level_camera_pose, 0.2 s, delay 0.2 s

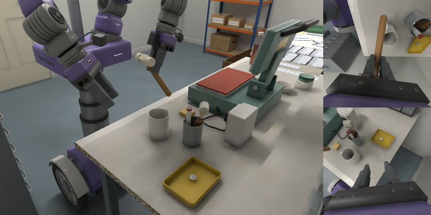R -132 287 534, 57 82 -2, -2 -1 -100, 42. L -25 289 763, -29 92 -26, 59 -4 -80, 19. Camera 534, 1 50 86, 100 -1 0
R467572384557582498498499400042 L494572441471592474559496420019

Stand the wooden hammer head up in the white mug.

R467572383 L497568433449575458562498421000
